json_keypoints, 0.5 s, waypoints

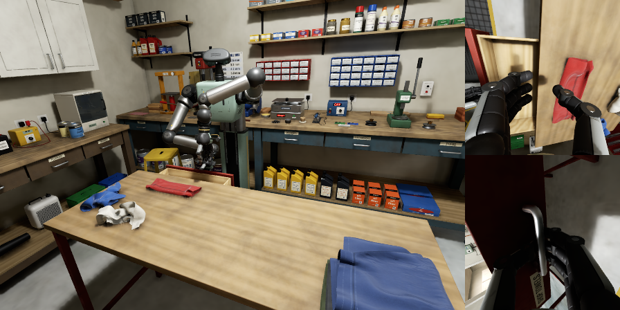R 359 -28 726, 81 1 -59, -59 0 -81, 0, tips 0 -11 144, 23 3 146, 0 4 145, -23 2 146. L 565 138 965, 20 0 -98, 98 0 20, 34, tips 0 26 145, 23 -25 147, 0 -25 147, -23 -25 147. Base. Camera 1578 805 1463, -83 -41 -37, -42 91 -5
{"right": {"points": [261.5, -28.5, 796.9, 364.4, -27.7, 734.4, 352.6, -27.8, 718.2], "thumb": [0.0, -10.9, 144.0], "index": [23.0, 2.5, 145.9], "middle": [0.0, 4.1, 144.8], "ring": [-23.0, 2.3, 145.8]}, "left": {"points": [540.1, 138.8, 1082.3, 590.8, 138.4, 970.3, 538.4, 138.5, 959.3], "thumb": [0.0, 26.3, 145.1], "index": [23.0, -24.7, 146.5], "middle": [0.0, -24.9, 146.5], "ring": [-23.0, -24.9, 146.5]}, "base": [0.0, 0.0, 0.000]}

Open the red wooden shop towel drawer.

{"right": {"points": [242.6, -28.8, 800.3, 344.1, -27.3, 735.4, 331.9, -27.3, 719.5], "thumb": [0.0, 13.4, 129.0], "index": [23.0, -10.7, 138.7], "middle": [0.0, -5.5, 139.2], "ring": [-23.0, -10.8, 138.7]}, "left": {"points": [540.0, 139.5, 1082.5, 590.7, 139.0, 970.5, 538.0, 138.7, 959.5], "thumb": [0.0, 26.2, 145.1], "index": [23.0, -24.7, 146.4], "middle": [0.0, -24.5, 146.6], "ring": [-23.0, -24.4, 146.4]}, "base": [-0.2, 0.0, 0.000]}
